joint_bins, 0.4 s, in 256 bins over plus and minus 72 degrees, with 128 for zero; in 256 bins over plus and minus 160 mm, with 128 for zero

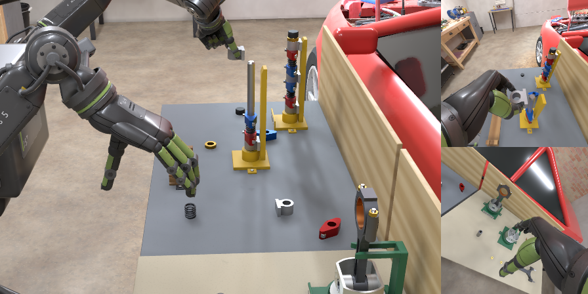R joints 127 81 -82 99 91 -98 18, 398 -447 379, 0 0 -100, 100 0 0, 96, tips 15 -12 123, 21 106 124, 4 106 125, -13 107 122, -28 104 102. L joints 130 29 -121 88 85 -108 161, 547 283 326, 47 15 -87, 30 -95 0, 15, tips 15 -25 124, 15 -66 125, 7 -44 63, -10 -42 56, -22 -41 51. Torso joints 331. Base. Camera 491 -1196 816, 1 89 -46, 100 -2 -2

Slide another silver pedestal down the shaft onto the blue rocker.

128 128 128 128 128 128 128 255 128 128 128 128 128 128 128 128 128 128 128 128 128 128 128 126 128 127 123 125 131 125 1 128 128 128 128 128 128 128 128 128 128 128 128 128 128 128 128 128 128 128
